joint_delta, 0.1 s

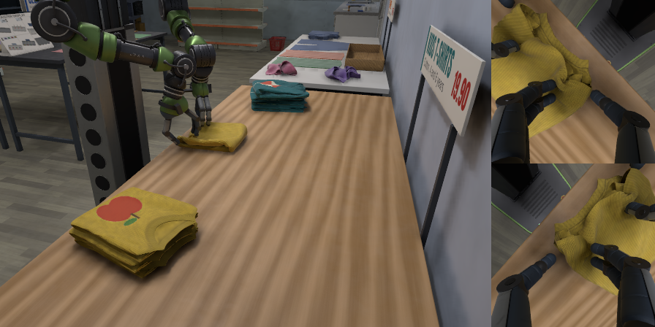R joints -42 -24 97 -1 -96 -10, 218 -84 43, 15 26 -95, 60 74 30, 51, tips 0 -35 145, 12 34 146, -12 34 146. L joints -47 -22 96 1 -97 -5, 216 61 42, 15 -26 -95, -61 74 -29, 51, tips 0 35 145, 12 -34 146, -12 -33 147. Torso joints 828. Base. Camera 741 -1092 504, -27 85 -45, 95 30 0

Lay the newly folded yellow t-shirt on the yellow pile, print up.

R501504485500511500501t500500500i500500500m500500500 L501504486500510499501t500500500i500500500m500500500
